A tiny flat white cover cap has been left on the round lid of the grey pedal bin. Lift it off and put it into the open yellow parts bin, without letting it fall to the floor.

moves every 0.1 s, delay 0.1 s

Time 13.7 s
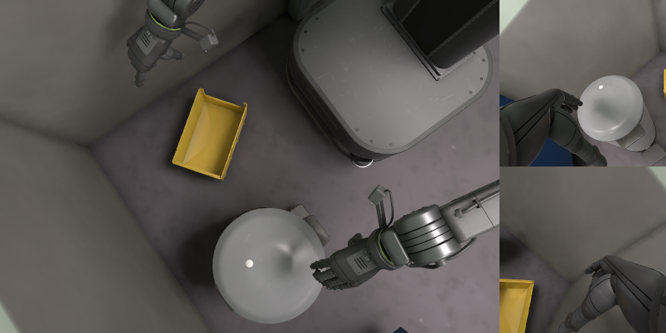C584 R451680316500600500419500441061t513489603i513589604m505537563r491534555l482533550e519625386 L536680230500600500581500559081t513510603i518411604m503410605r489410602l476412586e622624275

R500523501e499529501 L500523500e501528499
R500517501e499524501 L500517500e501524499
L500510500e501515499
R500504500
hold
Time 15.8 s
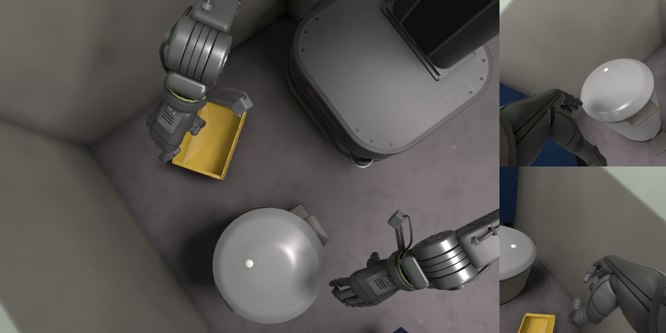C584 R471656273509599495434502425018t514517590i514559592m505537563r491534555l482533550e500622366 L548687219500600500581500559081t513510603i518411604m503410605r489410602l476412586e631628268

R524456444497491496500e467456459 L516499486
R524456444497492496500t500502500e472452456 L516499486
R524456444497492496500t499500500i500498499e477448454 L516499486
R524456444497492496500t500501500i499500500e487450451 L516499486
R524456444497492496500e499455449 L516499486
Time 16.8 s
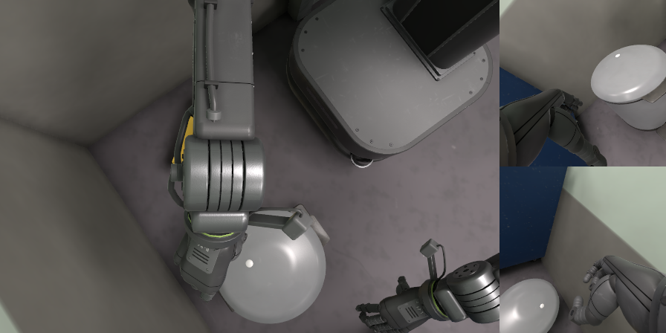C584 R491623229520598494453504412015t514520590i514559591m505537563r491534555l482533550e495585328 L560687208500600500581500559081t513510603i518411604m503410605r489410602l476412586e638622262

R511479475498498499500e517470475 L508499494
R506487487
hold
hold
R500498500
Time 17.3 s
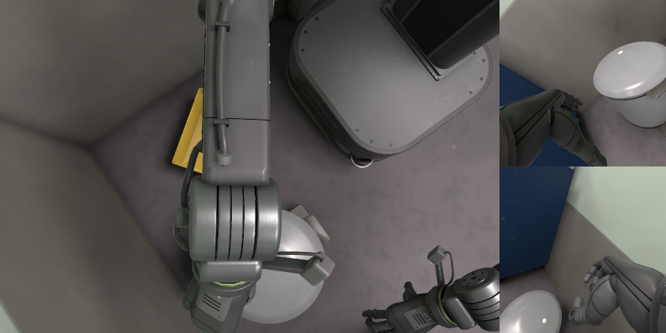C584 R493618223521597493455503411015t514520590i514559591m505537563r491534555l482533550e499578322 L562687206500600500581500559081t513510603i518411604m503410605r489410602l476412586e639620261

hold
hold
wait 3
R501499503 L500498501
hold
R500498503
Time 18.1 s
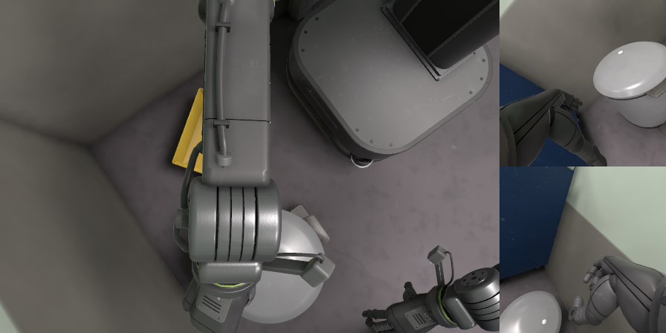C584 R493618223521597492455503411015t514520590i514559591m505537563r491534555l482533550e498578323 L562687207500600500581500559081t513510603i518411604m503410605r489410602l476412586e639620261

L500499501
hold
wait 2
R501500501 L500500501
R501503501e501504499 L500503501e500504500
R501508502e501508499 L500507501e500509500
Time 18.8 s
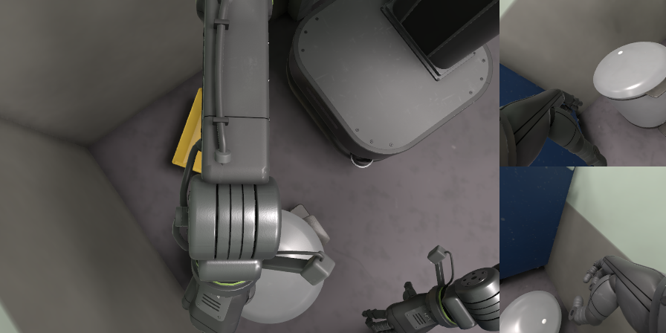C584 R493618223521597492455503411015t514520590i514559591m505537563r491534555l482533550e498578323 L562687207500600500581500559081t513510603i518411604m503410605r489410602l476412586e639620261

R500513502e501514499 L500512501e500514500
R500518502e501519499 L500517501e500519500
R500523501e502523499 L500523501e499524500
R501528501e502527499 L500528501e499527500
R501532501e502530499 L500532501e497529500
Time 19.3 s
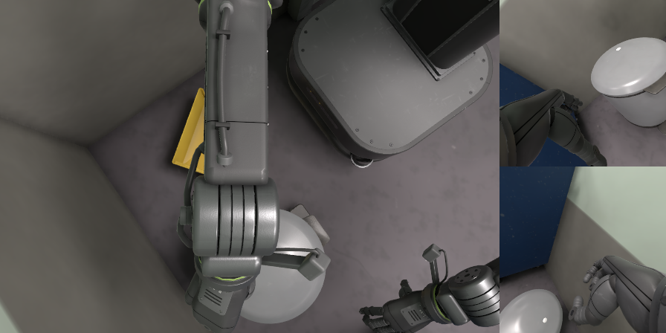C584 R493625223521597492455503411015t514520590i514559591m505537563r491534555l482533550e498585323 L562695207500600500581500559081t513510603i518411604m503410605r489410602l476412586e639628261

R501532501e502530499 L500532501e498529500
R500530501e502529499 L500530500e498529500
R500527501e501528499 L501528500e499528500
R500527502e501528499 L501527500e499528500
R500526502e501527499 L501526501e500527499
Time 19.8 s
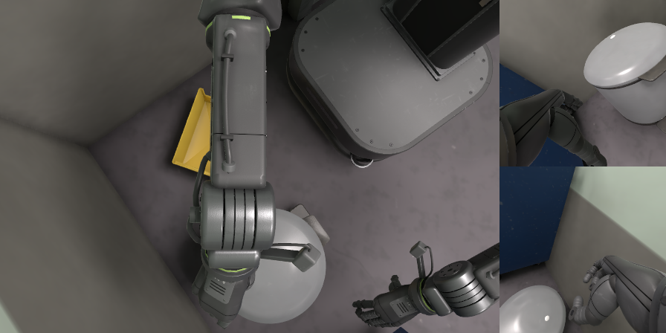C584 R493637223521597492455503411015t514520590i514559591m505537563r491534555l482533550e499597323 L562706207500600500581500559081t513510603i518411604m503410605r489410602l476412586e639639261

R500527502e501528499 L500526501e500528499
R500527501e501528499 L500527501e499529499
R500527501e501528499 L500527501e499529500
R500526501e501528499 L500527500e499528500
R501527501e502528499 L500527500e499528500
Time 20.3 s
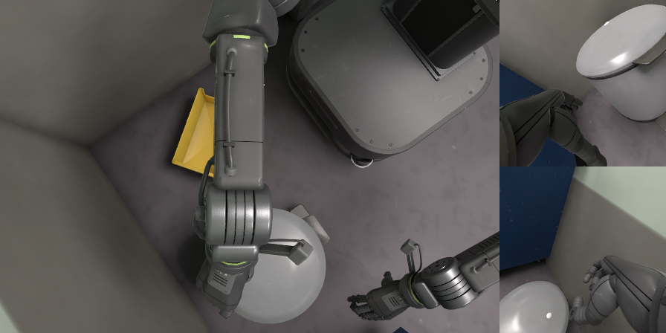C584 R493649223521597492455503411015t514520590i514559591m505537563r491534555l482533550e499608323 L562718207500600500581500559081t513510603i518411604m503410605r489410602l476412586e639650261

R501527501e501528499 L500527500e499528499
R501527501e501528499 L500527501e500528499
R500528501e501528499 L500528501e500529500
R500527501e501529499 L500527501e500529500
R500528501e501529499 L500528501e499530500
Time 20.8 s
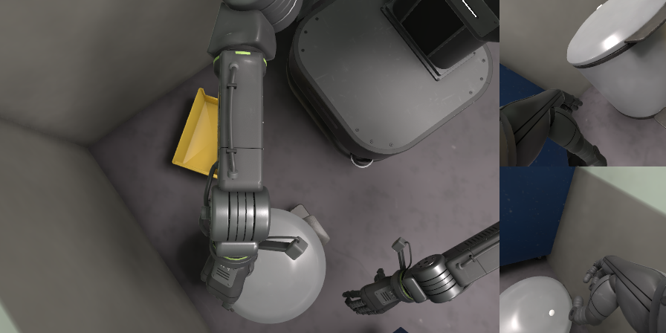C584 R493660223521597492455503411015t514520590i514559591m505537563r491534555l482533550e499619323 L562729207500600500581500559081t513510603i518411604m503410605r489410602l476412586e639662261

R500529501e501530499 L500529500e499529500
R500528502e501529499 L500528500e499529500
R500528502e501528499 L500528500e499528500
R500526501e501527499 L500525501e500527500
R500526501e501527499 L500525501e500527500
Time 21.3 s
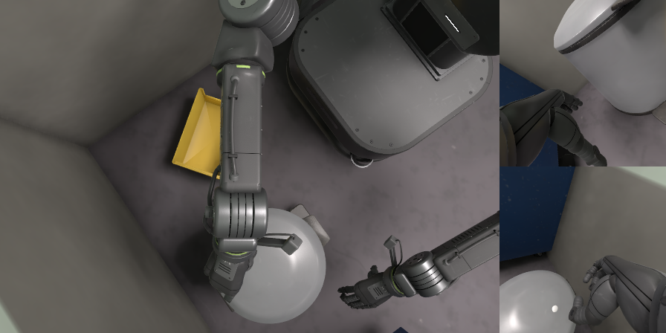C584 R493671223521597492455503411015t514520590i514559591m505537563r491534555l482533550e499631323 L562741207500600500581500559081t513510603i518411604m503410605r489410602l476412586e638673261

R501525501e501527499 L500525501e500527499
R500527501e501527499 L501527500e500528499
R500527501e501528499 L500528500e500529499
R500529501e501530499 L500529500e499530500
R501528501e501529499 L500528500e499530500
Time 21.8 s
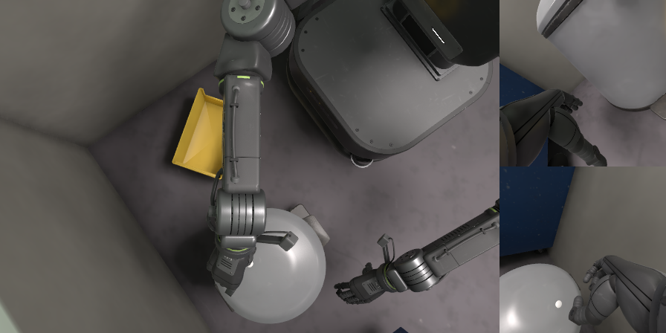C584 R493682223521597492455503411015t514520590i514559591m505537563r491534555l482533550e499642323 L562752207500600500581500559081t513510603i518411604m503410605r489410602l476412586e639684261

R501528501e501529499 L500528500e500529500
R500526501e501528499 L500526501e501528500
R500523501e500526499 L500523501e502527499
R500518501e500522499 L500518501e502524499
R500512501e500516499 L500512500e501517499
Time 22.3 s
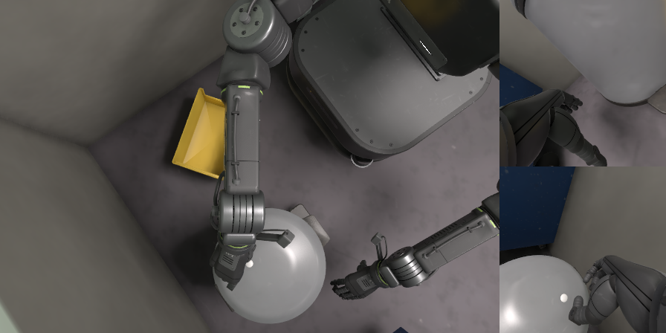C584 R493692223521597492455503411015t514520590i514559591m505537563r491534555l482533550e498652323 L562761207500600500581500559081t513510603i518411604m503410605r489410602l476412586e639695261

R500507501 L500507500
hold
hold
hold
hold
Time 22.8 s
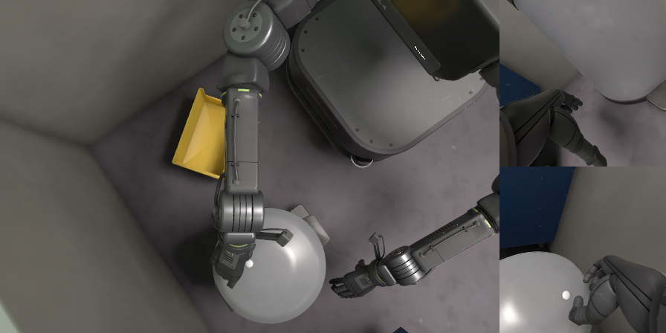C584 R493694223521597492455503411015t514520590i514559591m505537563r491534555l482533550e498655323 L562764207500600500581500559081t513510603i518411604m503410605r489410602l476412586e639697261

R500504501t500501500i500499500
R499510500t500505500i500495500
R498518500e503502497
R497523500i500495500e503501497
R496525501i500495500e503501497
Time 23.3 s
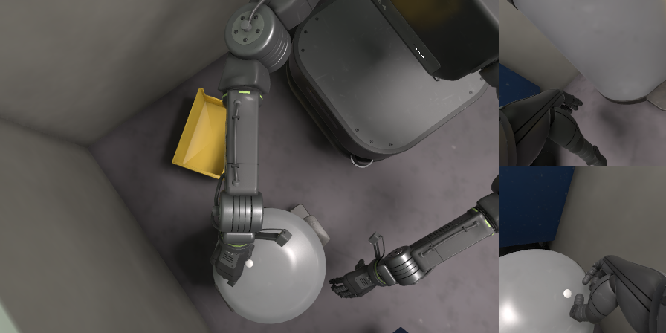C584 R493700223521597493455503411008t514525590i515554592m505537562r491534555l482533550e499655322 L562764207500600500581500559081t513510603i518411604m503410605r489410602l476412586e639697261

R497524501t500501500i500495500e504501497
R498519501t500502500i500495500e504501497
R499513501t500503500i500495500e503500496
R500509501i501495500
R500506501t500503500i501495500
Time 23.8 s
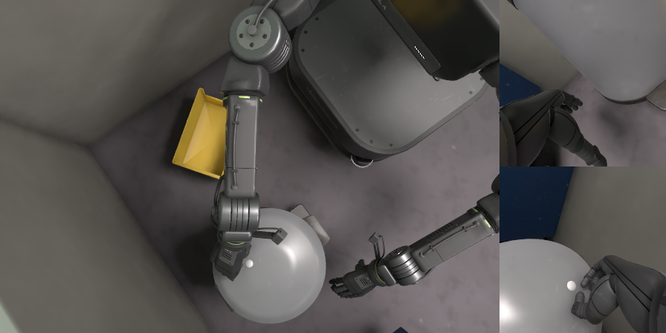C584 R492707223521597492455503411002t514528590i516547592m505537562r491534555l482533550e500656322 L562764207500600500581500559081t513510603i518411604m503410605r489410602l476412586e639697261

R501505501t500503500i501495499
R502503500t500504500i500496499
R505502500t500504500
R507501499t500504500
R509500499t500503500
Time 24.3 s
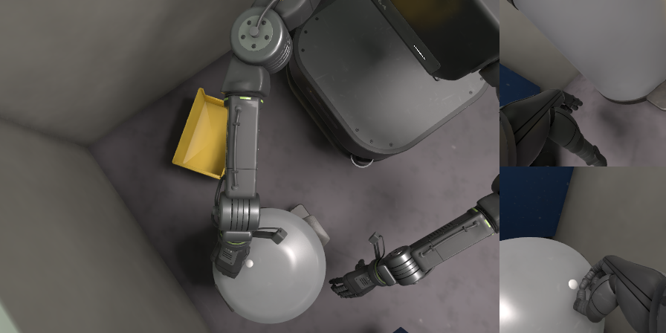C584 R492707223521597492455503411000t514532590i516543591m505537562r491534555l482533550e501656321 L562764207500600500581500559081t513510603i518411604m503410605r489410602l476412586e639697261

R511500499t501503501
R512500499t501503501
R511500499t501501499i500498499
R511501499t503508495i502491495m500500498r500500498l500501499
R510501499t504514490i504485489m500500497l501500498
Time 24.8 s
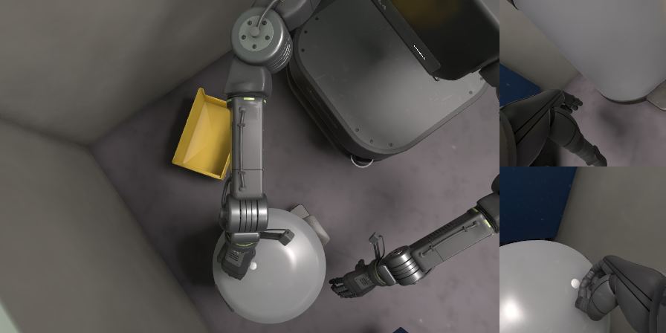C584 R497707222521597492455503411000t514534589i516543591m505537561r491534555l482533549e501656321 L562764207500600500581500559081t513510603i518411604m503410605r489410602l476412586e639697261

R508501499t504517489i504483488r500500497l501500498
R506501500i504484488m500500498
R504499500t503510494i502491493m500500499r500500499
R502497501t501497500i499506499m500500502r500500502l500500501
R502496500t501487501i498516501m500500502
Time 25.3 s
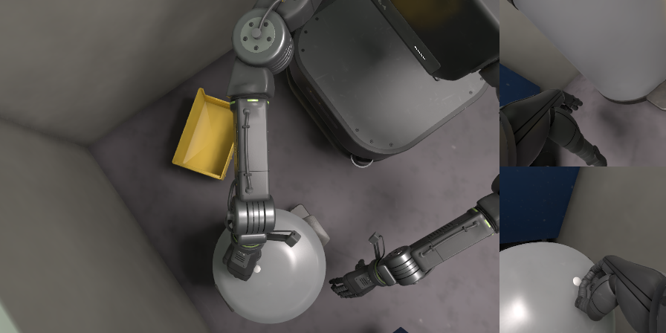C584 R498707221521597492455503411000t514535589i516543590m505537560r492534553l483533548e501656321 L562764207500600500581500559081t513510603i518411604m503410605r489410602l476412586e639697261

R503495500i498516501m500500502
R507495498t500488501m500500502r500500501l500500501
R510496496r500500501l500500501
R509498496l500500501
R506500498
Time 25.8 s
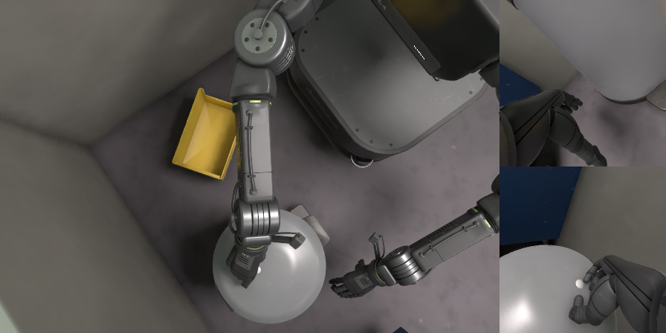C584 R501706220521597492455503411015t514520590i514559591m505536563r492534555l482533550e502655320 L562764207500600500581500559081t513510603i518411604m503410605r489410602l476412586e639697261

R503501500
R501501501
hold
hold
Ri500500501
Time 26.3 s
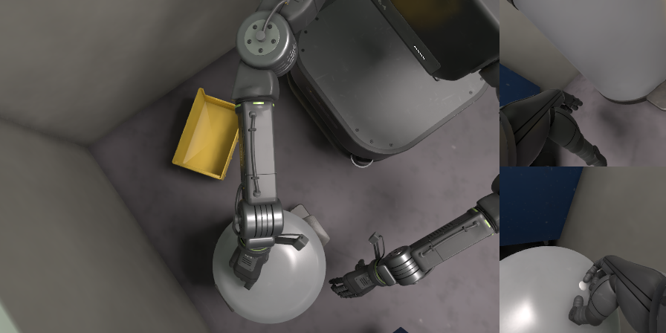C584 R501706220521597492455503411015t514520590i514559591m505536563r492534555l482533550e503655320 L562764207500600500581500559081t513510603i518411604m503410605r489410602l476412586e639697261

hold
hold
R500498501
R499496500i499500501
R497496496501500500500
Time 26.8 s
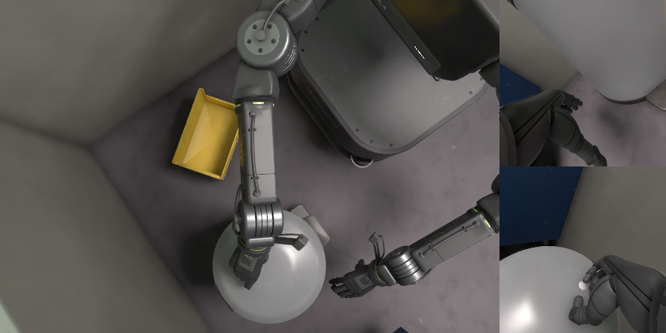C584 R501706220521597492455503411015t514520590i514559592m505536563r492534555l482533550e503655320 L562764207500600500581500559081t513510603i518411604m503410605r489410602l476412586e639697261

R496498492502500500500
R497500493
R499502496
R500504499i500500499
R501504500
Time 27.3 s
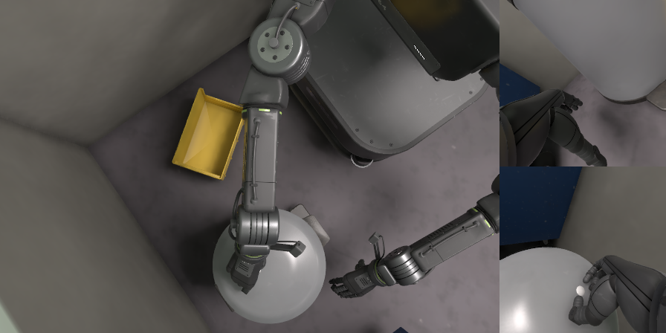C584 R500706218521598494455505411015t514520590i514559592m505536563r492534555l482533550e509654316 L562764207500600500581500559081t513510603i518411604m503410605r489410602l476412586e639697261

R501504501
hold
Ri500500501
hold
Rt500500501
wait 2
R500502501t499499501
Rt500502501i500498501
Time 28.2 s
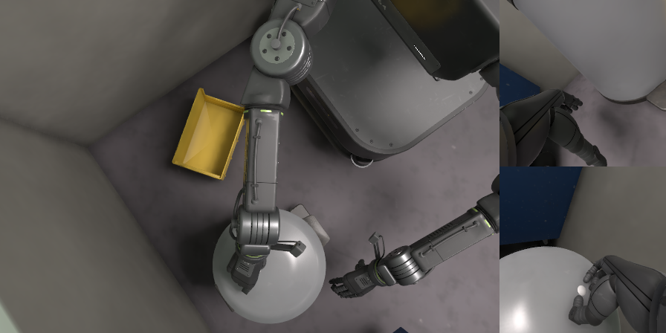C584 R500707218521598494455504411015t514520590i514559591m505536563r492534555l482533550e509654316 L562764207500600500581500559081t513510603i518411604m503410605r489410602l476412586e639697261

Rt500505501i500496501
R500502502t500505500i500496500
Ri500495500
Ri501495500
hold
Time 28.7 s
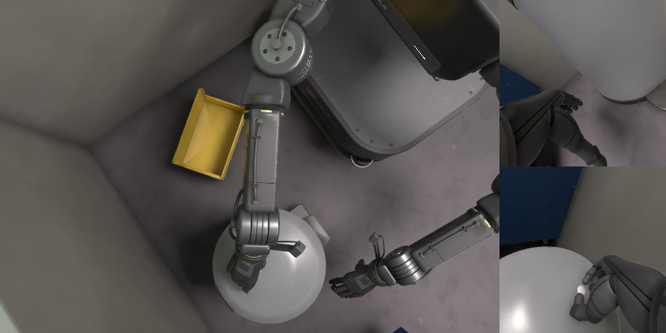C584 R500707218521598494455504411008t515525590i515554591m505536563r492534555l482533550e509654316 L562764207500600500581500559081t513510603i518411604m503410605r489410602l476412586e639697261

Rt500502501i501496501
Ri500496501
Rt500503501i500496501
Rt500503500i500495500
Rt500503500
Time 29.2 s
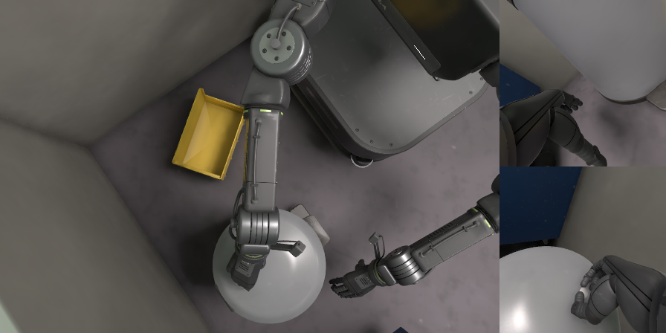C584 R500707218521598494455504411002t515527590i516548591m505536563r492534555l482533550e509654316 L562764207500600500581500559081t513510603i518411604m503410605r489410602l476412586e639697261

Rt499503500i500496500
Rt499503500i500496500
Rt499503501
Rt500503501
Rt500503501
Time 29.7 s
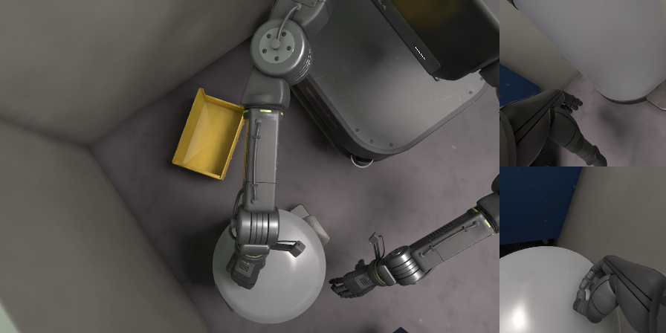C584 R500707218521598494455504411000t514532590i516543591m505536562r492534555l482533550e509654316 L562764207500600500581500559081t513510603i518411604m503410605r489410602l476412586e639697261

Rt500503501
Rt500503500
Rt500503500
Rt501500500
Rt501501499i501498499m500500498r500500498l500500499
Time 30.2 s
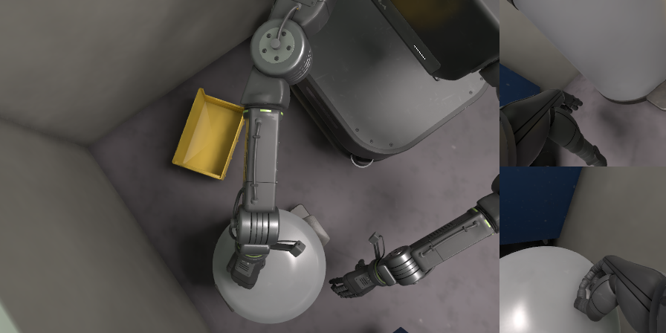C584 R500707218521598494455504411000t515533590i516543591m505536562r492534555l482533550e509654316 L562764207500600500581500559081t513510603i518411604m503410605r489410602l476412586e639697261

Rm500500497l500500498
Rr500500497
Rm500500497l501500498
Rl501501498
Rr500501499
Rr500501499
R501500501t500506498i500494497
R501497500t502512494i502489493m500500499r500500499
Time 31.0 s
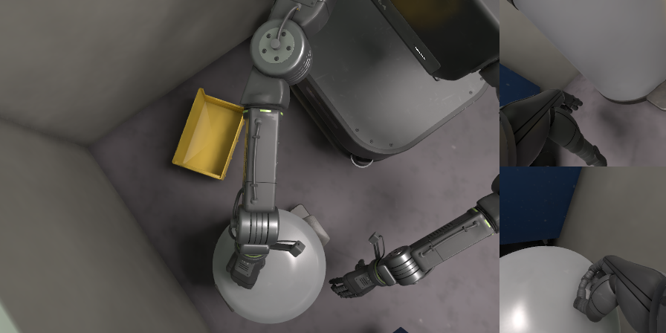C584 R500707218521598494455504411000t515533589i518542591m505536558r492534551l482534546e509654316 L562764207500600500581500559081t513510603i518411604m503410605r489410602l476412586e639697261

R499495502501500500500t502517489i502485488m500500498r500500498l500500498
R494493504t503517489i502485488m500500497
R489493508501500501500t504516490i503486489r500500498
R485496509t504517489i503484487m500500498r500501498l500501498
R485500509i504484487m500501498
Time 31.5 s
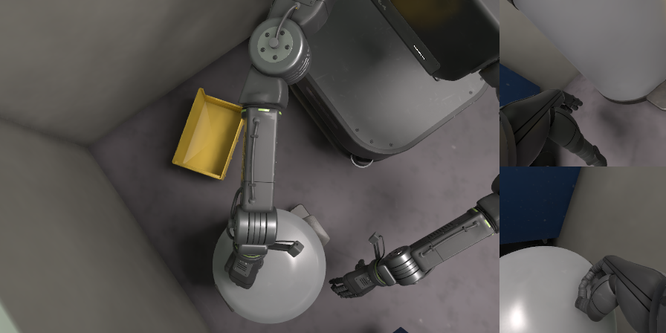C584 R498705219521598495455505411000t513535589i516541591m505537555r492534549l482534544e507654317 L562764207500600500581500559081t513510603i518411604m503410605r489410602l476412586e639697261

R488503508
R492505506r499501499
R496505504t505518488
R500504501t504514491i503487490m500501498r500501498l500501499
R503502500t503508495i502492494l500501498
